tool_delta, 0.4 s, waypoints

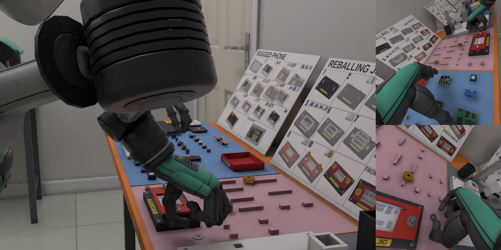R 16 320 671, 4 100 0, 100 -4 -2, 12, tips 17 28 106, 17 66 108, 7 43 74, -10 40 66, -22 39 60. L -66 245 1072, 7 96 -29, -79 23 57, 96, tips 15 12 123, 21 -106 124, 4 -106 125, -13 -107 122, -28 -104 102. Base. Camera 335, 0 21 98, 100 0 0

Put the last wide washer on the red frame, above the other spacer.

R500499503500500500500t500500500i500499499m500500500r500500500l500500500 L500500500 B501500500
